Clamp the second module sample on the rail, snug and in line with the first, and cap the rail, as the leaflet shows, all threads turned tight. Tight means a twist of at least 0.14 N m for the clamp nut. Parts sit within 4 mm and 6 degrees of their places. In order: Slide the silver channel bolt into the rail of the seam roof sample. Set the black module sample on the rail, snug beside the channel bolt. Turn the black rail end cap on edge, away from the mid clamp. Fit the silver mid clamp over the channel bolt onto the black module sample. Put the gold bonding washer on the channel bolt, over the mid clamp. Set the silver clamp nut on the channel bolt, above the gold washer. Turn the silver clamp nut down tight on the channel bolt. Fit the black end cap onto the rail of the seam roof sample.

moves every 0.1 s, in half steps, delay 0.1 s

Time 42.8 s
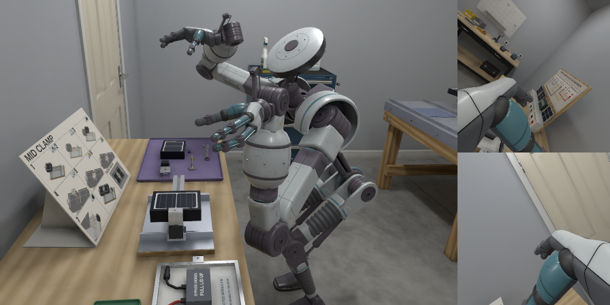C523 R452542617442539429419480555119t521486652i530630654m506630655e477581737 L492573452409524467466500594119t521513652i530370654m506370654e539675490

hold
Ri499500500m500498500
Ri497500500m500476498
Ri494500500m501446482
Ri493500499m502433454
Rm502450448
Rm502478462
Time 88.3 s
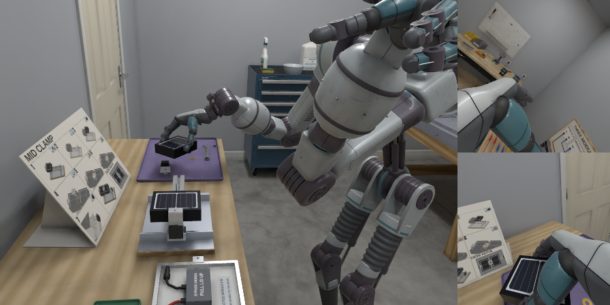C523 R455623557458574447421499561094t522502653i530616655m506617655e575642636 L540511358413524457456501590119t521514652i530370654m506370654e554601451

R522474381502534499500e449538351
R522476381502532499500e451528347
R521480380502532499500e454520345
R522480378502534499500e457510342
R522482378502536499500t500526500e462498343
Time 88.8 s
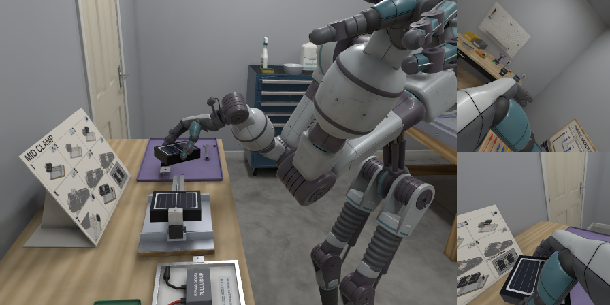C523 R460617528443573462444499583094t522502653i530616655m506617655e564649597 L540511358413524457456501590119t521514652i530370654m506370654e554601451

R521484380502536499500e468490346
R519490387502536499500e476482352
R518494395502538499500
R516498405502538499500e511476353
R515504416502534499500e538478354
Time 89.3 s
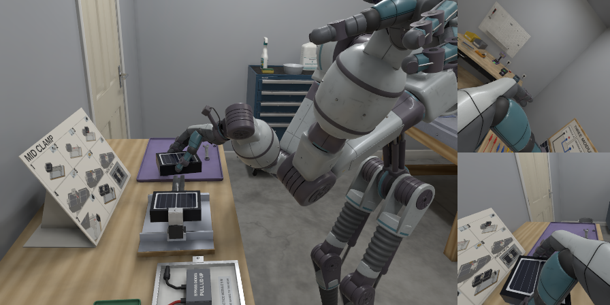C523 R464614502434573484476499597094t521502653i530616655m506617655e560645558 L540511358413524457456501590119t521514652i530370654m506370654e554601451

R514512433500526500500e543482384
R508512451500516500500e530486424
R504512470500508500500e514492464
R501510483e504496486
hold
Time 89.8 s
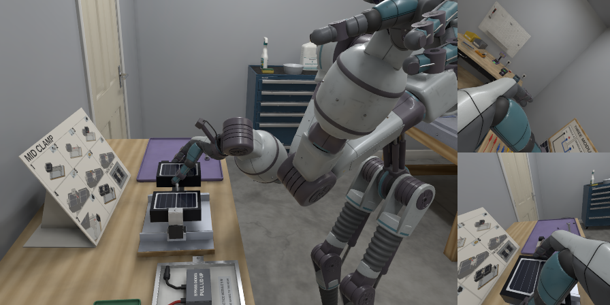C523 R466617491432573494490499600094t521502653i530616655m506617655e566641540 L540511358413524457456501590119t521514652i530370654m506370654e554601451

Rt503525500
hold
hold
R498506501
R496514501500500497500e498502507
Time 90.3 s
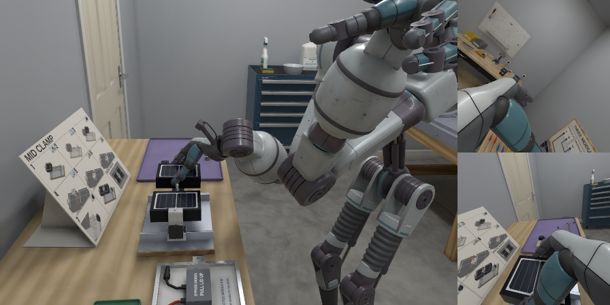C523 R466618490432573493490499599094t522502653i530616655m506617655e567642540 L540511358413524457456501590119t521514652i530370654m506370654e554601451

R497516503e497502508
R498512501499500498500e497502508
R500510500e498502507
R500506500e498502507
R502502499
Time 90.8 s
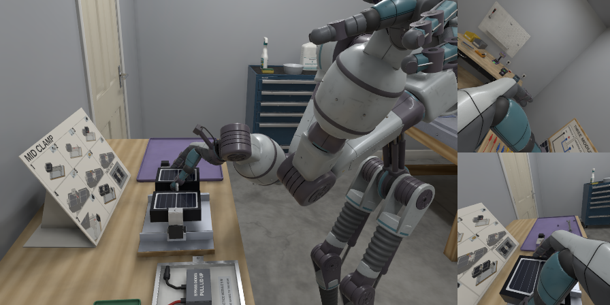C523 R465622491433574493490500599094t522502653i530616655m506617655e566642542 L540511358413524457456501590119t521514652i530370654m506370654e554601451

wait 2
R500500500
Rt501519500i499488501m501493500
Rt500506501i500496501m500498500
Rt500499500i500501500m500501500
hold
Ri500501500m500501500
Rt501500500i500501500m500501500
Rt500498500i500503500m500503500
Rt500494500i500505500m500505500
Rt500494500i500504500m500504500
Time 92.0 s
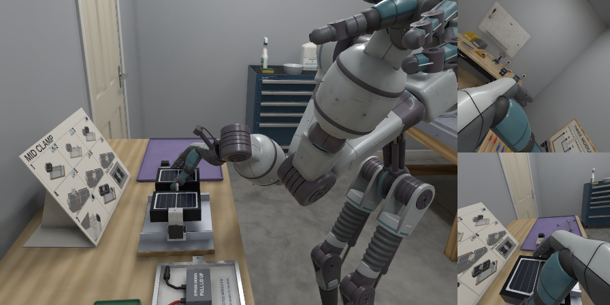C523 R465622491433574493490500599101t522498653i530620655m506620655e566642542 L540511358413524458456501590119t521514652i530370654m506370654e554601451

Ri500501500m500501500
R501500502497498500500t500499500
R508494506489490499500e500510524
R515488511480482498500e496516548
R517484517475478498500e494518561
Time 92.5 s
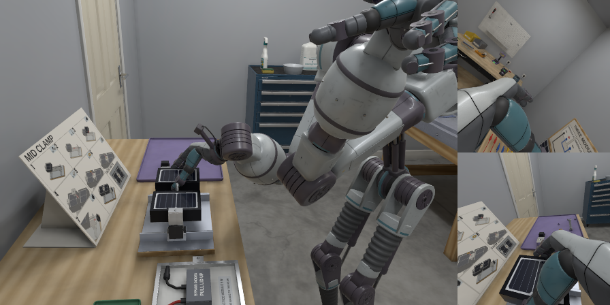C523 R466621491434574486485505599109t522493653i530622655m506622655e566644547 L540511357413525458456501590119t521514652i530370654m506370654e554601451

R517486517473476497500e492516562
R516490510476478497500e491514557
R513490502480482498500e497510539
R508494491e494502518
R506498482e487496503
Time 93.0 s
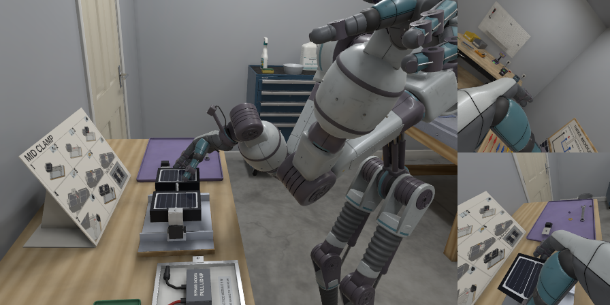C523 R471618492440570460468525591108t522493653i530622655m506622655e564647559 L540511358413524458456501590119t521514652i530370654m506370654e554601451

R503500476e486492493
R502500477e492494488
R500498479e491492492
R501500483e484492500
Ri500499500e488496505
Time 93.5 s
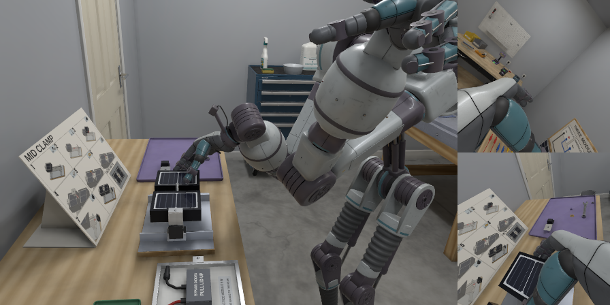C523 R471618487440570460468525591109t522493653i530623655m506622655e561645557 L540511358413524457456501590119t521514652i530370654m506370654e554601451

hold
hold
hold
R500500497
hold
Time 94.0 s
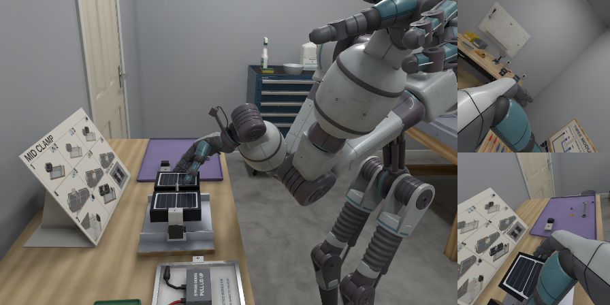C523 R471618486441570460468525591108t522493653i530622655m506622655e561645558 L540511358413524457456501590119t521514652i530370654m506370654e554601451

R500500497
hold
hold
hold
R499496511
R500488521
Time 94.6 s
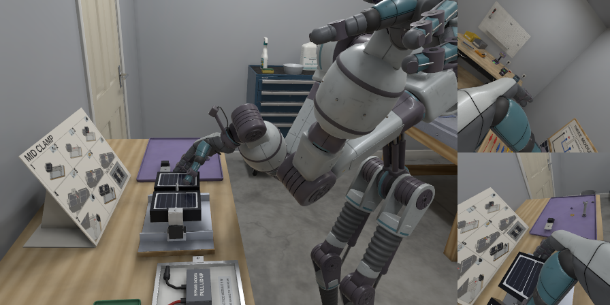C523 R472618486441570460468525591108t522493653i530622655m506622655e561645558 L540511358413524457456501590119t521514652i530370654m506370654e554601451

R498472523e497498500
R497458518e506496474
R498446513e516494452
R501448510e520494446
R501466504e513494463
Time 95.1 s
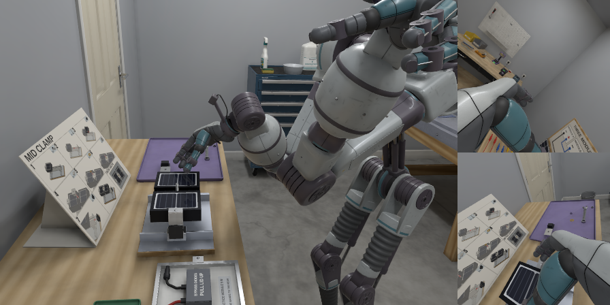C523 R471608491441570460467525591108t522493653i530622655m506622655e563644550 L540511358413524457456501590119t521514652i530370654m506370654e554601451

hold
R498500501
hold
hold
hold
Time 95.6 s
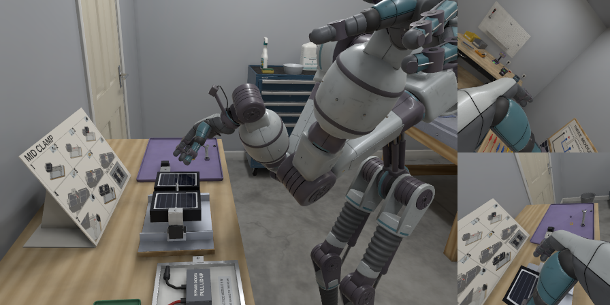C523 R471605491441570460468525591108t522493653i530622655m506622655e563644549 L540511358413524457456501590119t521514652i530370654m506370654e554601451

Ri500501500m500499500
Rt500499500i498503500m500483498
Rt500496499i495505499m501450480
Rt500494499i493506498m502441457
Rt500494499i494504499m502453444
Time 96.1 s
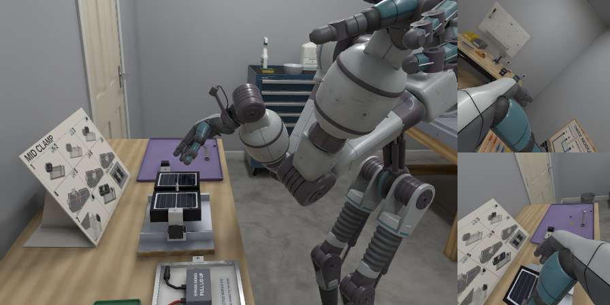C523 R471605491440570460468525591095t522491653i526626654m506587645e563644549 L540511358413524457456501590119t521514652i530370654m506370654e554601451

hold
hold
Rm500499493
hold
R498498504501496502500t500503501i500497501
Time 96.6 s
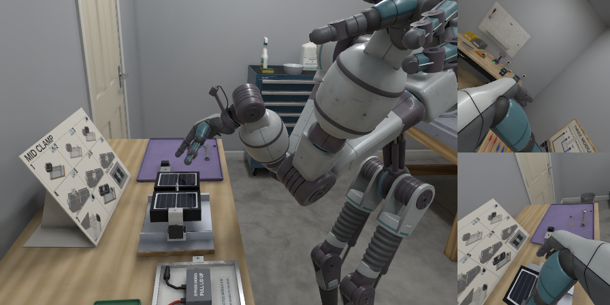C523 R471605491440570460468525591084t522486652i522628653m508554594e563644549 L540511358413524457456501590119t521514652i530370654m506370654e554601451

R496492514501488502500t500506501i500493501e477500538
R492492528504478502500t500510501i500490501e470504563
R484496543505468503500t500511500i500490500e478510579
R479506558505464503500t499511500i499491500e493518590
R475510569504462505500t499510500i499490500e499518603
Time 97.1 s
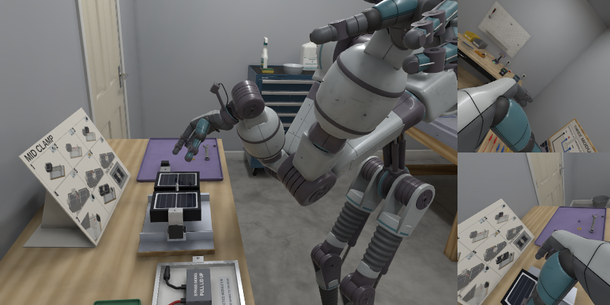C523 R469604497447570453451521585067t522498653i522616655m508554593e559646565 L540511358413525458457501590119t521514652i530370654m506370654e554601451

R473516579504462505500t500511500i500489500e505516617
R471522589504462505500t500511500i500489500e510514626
R466526595502464506500t500512500i500489500e517510633
R464534599502464506500t500511500i500490500e525504639
R462534603504464507500t500509500i500495500e529494641
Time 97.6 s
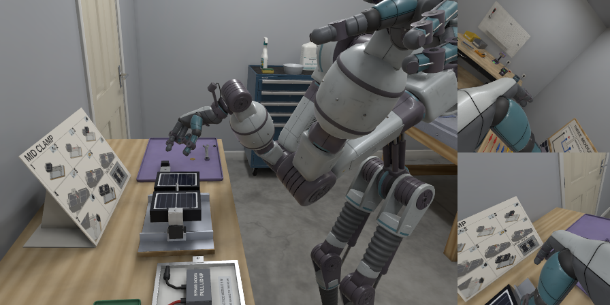C523 R462610518462571440425515565042t521514653i521599655m508554593e561648597 L540511358413525458457501590119t521514652i530370654m506370654e554601451

R464538605502464506500t500502500i500497500e533486640
R462540603502466506500t500502500e535480636
R461540602501466507500i500496500e533472630
R462542601501464507500t501508499i501490499m500500497
R464546599501464507500t500502500i500499500m500500501
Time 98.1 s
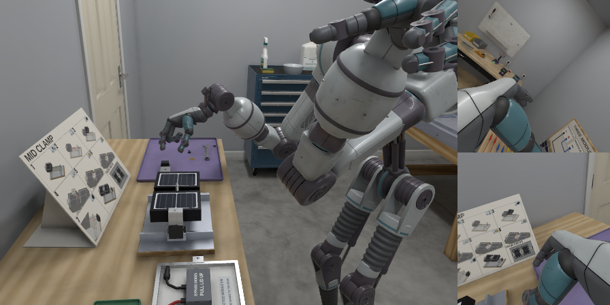C523 R453619543479571433408508538033t521521653i522594655m508554592e569642631 L541511358413524458457501590119t521514652i530370654m506370654e554601451

R463544595499464508500m500500501
R465544588498464507500i499505500
R468542580498464507500
R472542569498464507500t500499500
R476538555500468506500
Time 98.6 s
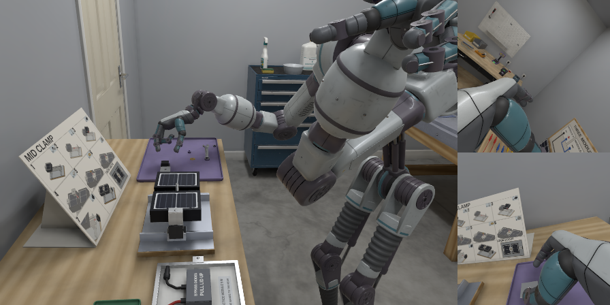C523 R445630565497571430400502505031t521522653i522594654m508554593e570629654 L541511358413524458457501590119t521514652i530370654m506370654e554601451

R482528537500474506500
R488522523498484504500
R495520512498492501500
R497516505500498500500
R498508501
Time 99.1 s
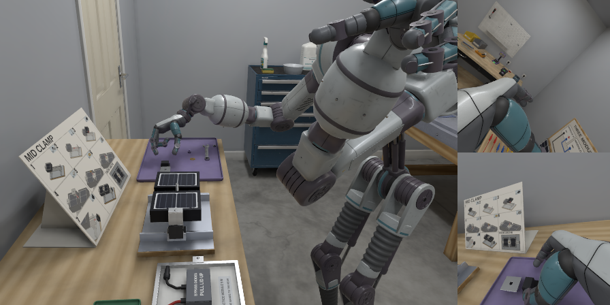C523 R442637573507570429401498488032t521522653i522594654m508554593e569626657 L540511358413524458456501590119t521514652i530370654m506370654e554601451

hold
hold
hold
R500510494
R501520486
R501526483
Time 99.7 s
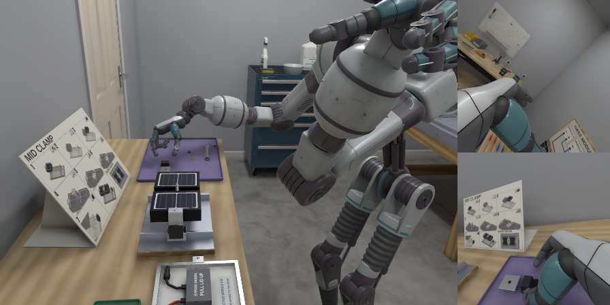C523 R442639572507571430401498488032t521522653i522594654m508554593e569627656 L540511358413524457456501590119t521514652i530370654m506370654e554601451

R500524484
R501524486
R502524487
R502516493
hold
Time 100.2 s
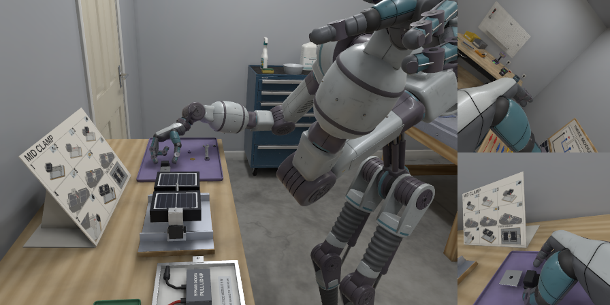C523 R442645568507571430401498489032t521522653i522594654m508554593e570629653 L540511358413524457456501590119t521514652i530370654m506370654e554601451

hold
Rt500502500i500499500
Rt500505500i500496500
hold
Rt500504500i500496500
Rt500504500i500496500
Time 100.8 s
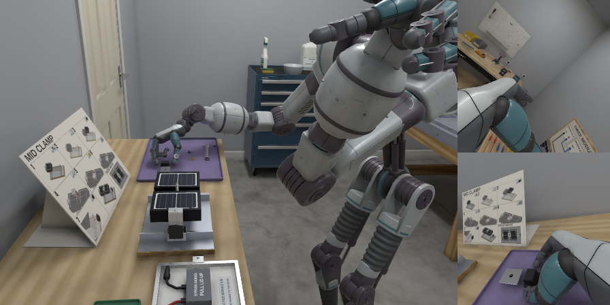C523 R442645568507571430401498489026t521527653i522591654m508554593e570629653 L540511358413524457456501590119t521514652i530370654m506370654e554601451

Ri500496500
Rt500503500i500496500
Rt500504500i501496500
Ri501496500
Rt500504500i501496500
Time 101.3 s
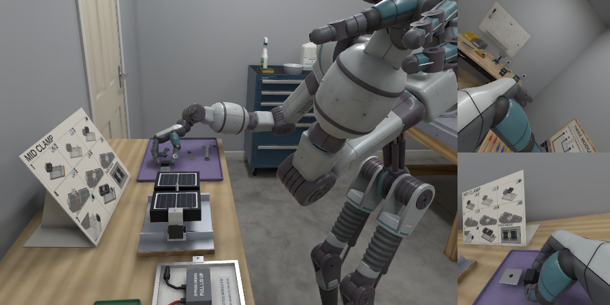C523 R442645568507571430401498489018t521531653i523585655m508554593e570629653 L540511358413524457456501590119t521514652i530370654m506370654e554601451

Rt500504500i500496500
Rt500504500i500496500
Rt500504500i500496500
Rt500501500i500499500
Rt500505499i500495499m500500498
Rt501509497i501491497m500499496
Rt501511497i502489497
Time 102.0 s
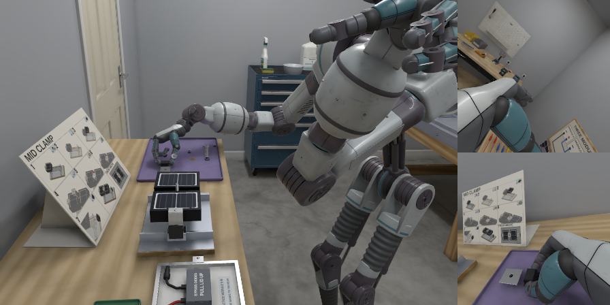C523 R442645568507571430401498489012t522536653i523581655m508554591e570629653 L540511358413524457456501590119t521514652i530370654m506370654e554601451

Rt501512497i502488497m500500496
R500500500499500498500m501500496
Rm501500496
Rm500500496
R500498500
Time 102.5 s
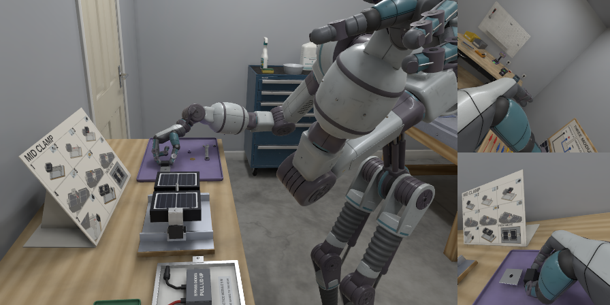C523 R442645568507570429401499489011t521536653i523581654m509554585e569629653 L540511358413524457456501590119t521514652i530370654m506370654e554601451

R500486500m500500496
R500472500504502502500
R501470502517502501500m500500497
R500474503531504502500m500501498
R500478506539504503500
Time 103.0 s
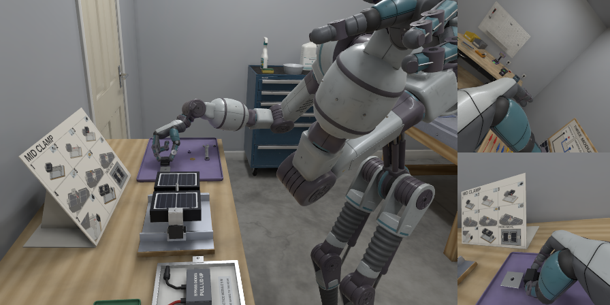C523 R443640569505578437400499490011t521536653i523581654m509554580e566625656 L541511358413524457456501590119t521514652i530370654m506370654e554601451

R501482507539506503500
R501484510539506503500m500501499
R499484511539504503500
R498484513541504502500
R499488514541504502500
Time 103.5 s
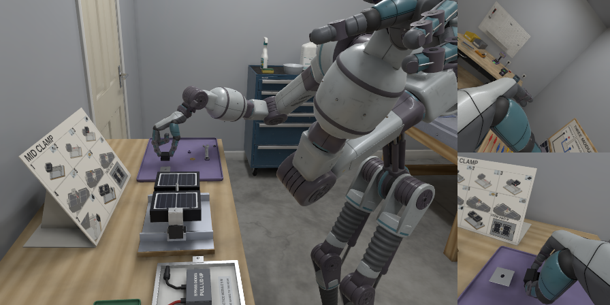C523 R442637573500595468400499495012t521536653i523581654m509556579e557617659 L541511358413524457456501590119t521514652i530370654m506370654e554601451

R499490514541504502500
R499490514540504500500
R499492514540504500500
R499498514540506500500
R499502514540506500500
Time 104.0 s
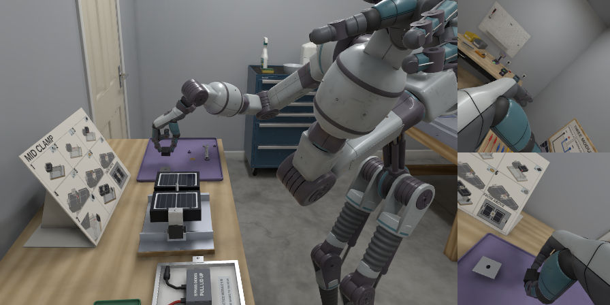C523 R442635579499600504400499500012t521536653i523581654m509556579e547611657 L540511358413524457456501590119t521514652i530370654m506370654e554601451

R499504511540504500500
R499508508540504497500
R500514506540504497500
R498522504533504498500
R500528503523504499500
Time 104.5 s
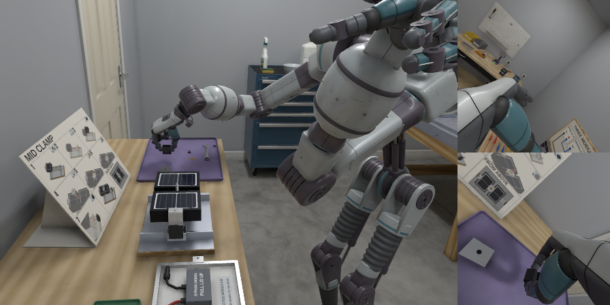C523 R442638583500593537400499504012t521536653i523581654m509556579e539610650 L540511358413525457456501590119t521514652i530370654m506370654e554601451

R500528503513502500500
R500524500
R499518496
R501514492
R501508489
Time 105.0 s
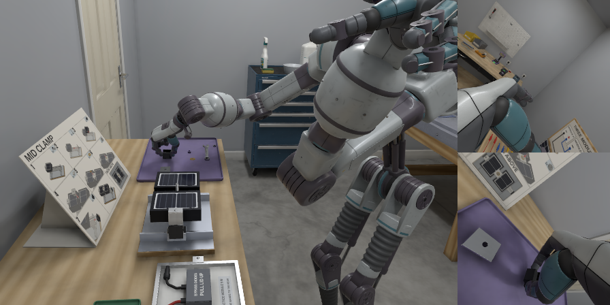C523 R442643582501591542400499505012t521536653i523581654m509556579e538612648 L541511358413524457456501590119t521514652i530370654m506370654e554601451

R501508489
R499508490
R498506491
hold
hold
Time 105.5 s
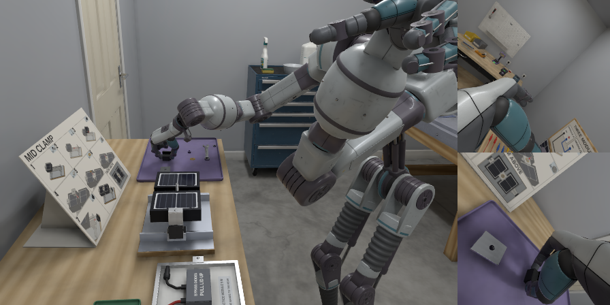C523 R441645580501591542400499504012t521536653i523581654m509556579e538613646 L540511358413524457456501590119t521514652i530370654m506370654e554601451

R500502500
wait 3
Rt501506499i501495499
Rt501500500i500499500
Rt500499500i500501500
hold
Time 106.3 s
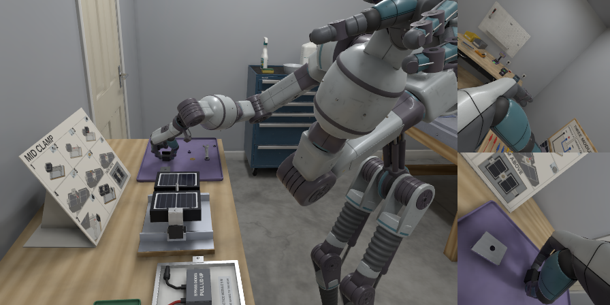C523 R441645580501591542400499504013t521535653i523581655m509556579e538613646 L540511358413524457456501590119t521514652i530370654m506370654e554601451

Rt500499500i500501500
Rt500499500i500501500
Rt500495500i499505500m500500501
Rt500490500i499509500m500499506
Rt500492500i499507500m500500507
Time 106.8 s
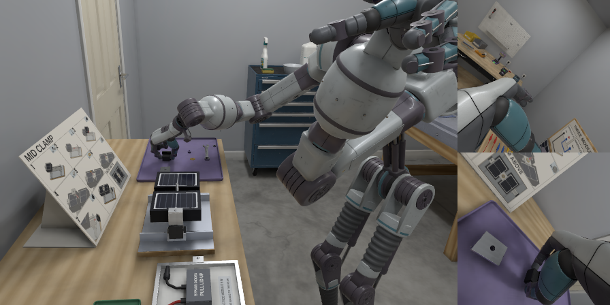C523 R441645580501591542400499504018t521531653i523585655m509556579e538613646 L540511358413524457456501590119t521514652i530370654m506370654e554601451

Rm500500507
Rm500500507
Rm500499506
Rm500499505
Rm500500502
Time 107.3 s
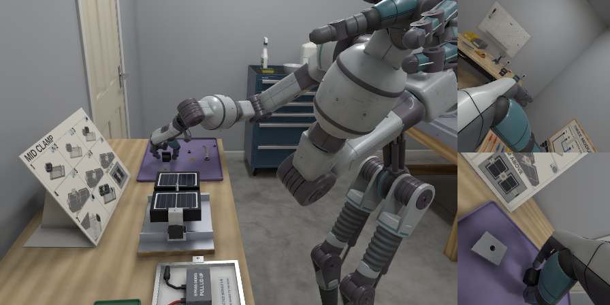C523 R441645580501591542400499504027t521525653i522591655m509554591e538613646 L540511358413524457456501590119t521514652i530370654m506370654e554601451

Rm500500502
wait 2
R502488499t500497500i499504500
R502476496t500493500i499507500
R499462493t500491500i499509500
R498456491498500501500i500506500
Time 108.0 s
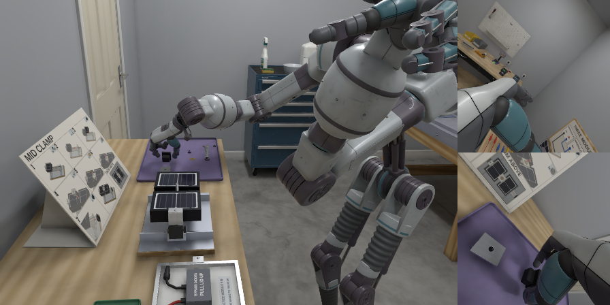C523 R442642579500591542400498504034t521521653i521596655m509554593e537612645 L540511358413524457456501590119t521514652i530370654m506370654e554601451

R498458491493506501500
R499468493487514500500
R503480495480522501500
R505484496477528504500
R509484495475530505500
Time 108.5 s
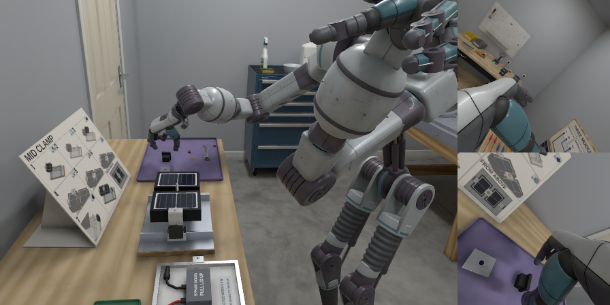C523 R442633577503595531401498516041t521516653i521600655m509554593e536614642 L540511358413524458456501590119t521514652i530370654m506370654e554601451

R511480491475530505500e508518485
R515476490477530507500
R518476487477530510500
R520476486478530511500
R521474485478530511500
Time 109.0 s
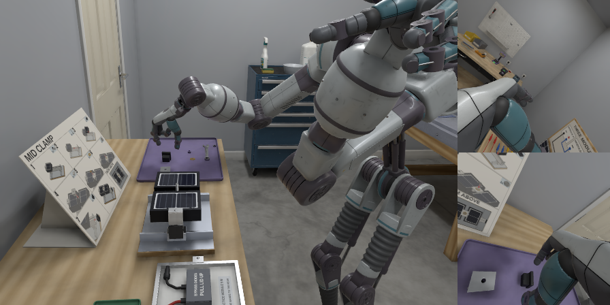C523 R445628574502600507409498542041t521516653i521600655m509554593e539620638 L540511358413525458456501590119t521514652i530370654m506370654e554601451

R521474482479530513500
R523476480479530513500
R523476480480530514500
R523478480480530517500
R524484479483530517500
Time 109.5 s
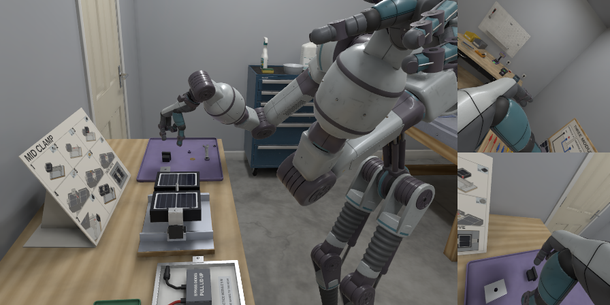C523 R451621568489599488424499565041t521516653i521600655m509554593e544629630 L540511358413524457456501590119t521514652i530370654m506370654e554601451

R521484479483530517500e516526470
R520490477484528519500e520534459
R517496480487528519500e533548437
R517504480489528518500e538548436
R515502477489530520500e532534451
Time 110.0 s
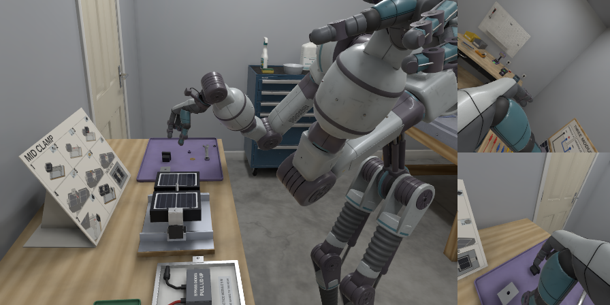C523 R455618563468592479444500583041t521516653i521600655m509554593e551639617 L540511358413525457456501590119t521514652i530370654m506370654e554601451

R513512478488530523500
R509520479490530525500e542534454
R504528480491530523500e558546429
R502538480491530523500e574550405
R496550480494530524500e574542418
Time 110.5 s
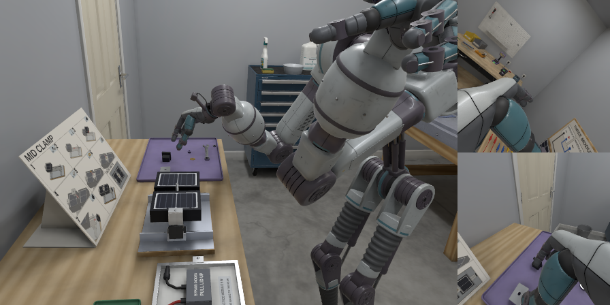C523 R456622558445581481468500595041t521516653i521600655m509554593e565649601 L540511358413524457456501590119t521514652i530370654m506370654e554601451

R490560479497530527500e559528446
R485566486498522520500e536516480
R482566492e512504508
R482548497e500498516
R487532498500500500500e502498509
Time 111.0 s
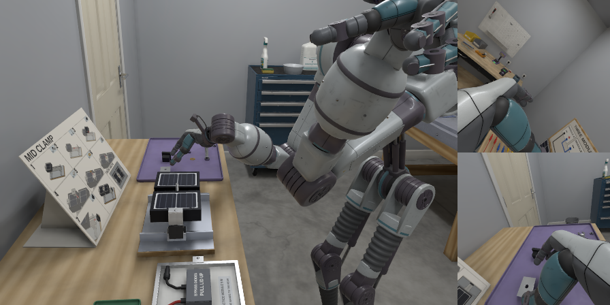C523 R452636554431571490486500599041t521516653i521600655m509554593e573653596 L540511358413524458456501590119t521514652i530370654m506370654e554601451

R496518498
hold
hold
hold
R494508500
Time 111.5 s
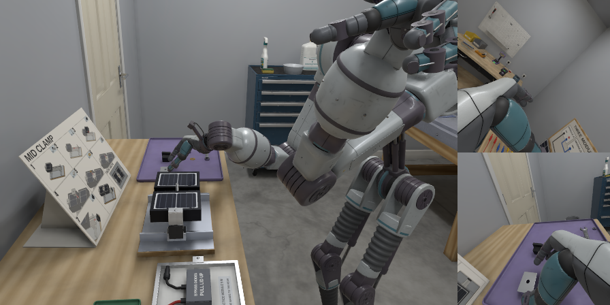C523 R451639554431572490486500599041t521516653i521600655m509554593e573653596 L541511357413524458456501590119t521514652i530370654m506370654e554601451

R487516498
R485522497
R485522497
R486522496
R487520498
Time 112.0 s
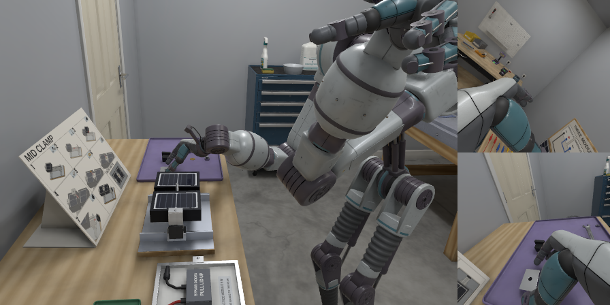C523 R448644553431572490486500599041t521516653i521600655m509554593e573653595 L540511358413524457456501590119t521514652i530370654m506370654e554601451

R494512500
hold
R500500500
hold
Rt500504500i500498500
Rt500507500i500495500
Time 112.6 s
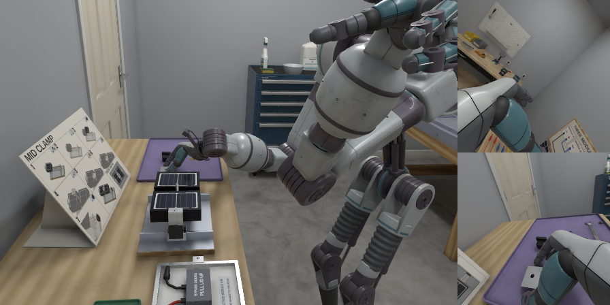C523 R447646553431572490486500599040t521516653i521600655m509554593e573653595 L540511358413524457456501590119t521514652i530370654m506370654e554601451

hold
Rt500505500i500495500
Rt500503500i500495500
Rt500503500i500495500
Rt501503500i501495500
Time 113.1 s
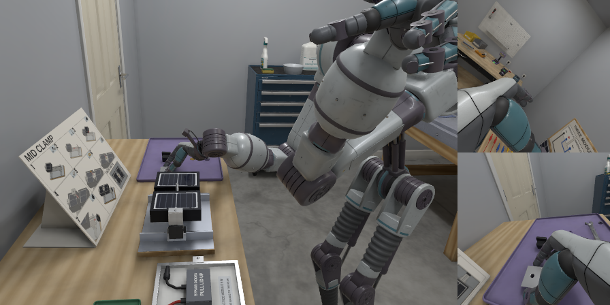C523 R447646553431572490486500599029t521523653i522592655m509554593e573653595 L540511358413524457456501590119t521514652i530370654m506370654e554601451

Rt500499500i500499500
Rt501504499i501495499m500500499
Rt501509499i501491499m500499496
Rt501512498i501488498
Ri501489498m500500496
Rt501513498i502488498m500500496
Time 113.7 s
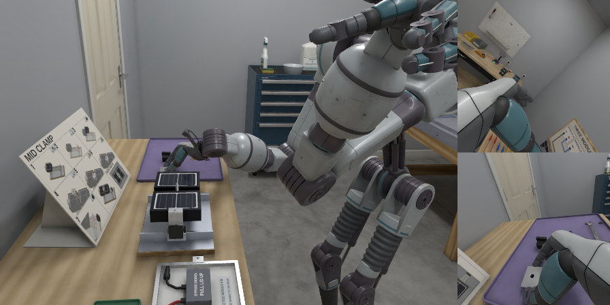C523 R447646553431572490486500599027t521525653i522590655m509553590e573653595 L540511358413524457456501590119t521514652i530370654m506370654e554601451

Rm500500496
Rm500500496
Ri501488498m500500496
R500494500
R502484499500498500500m500500496e492498507
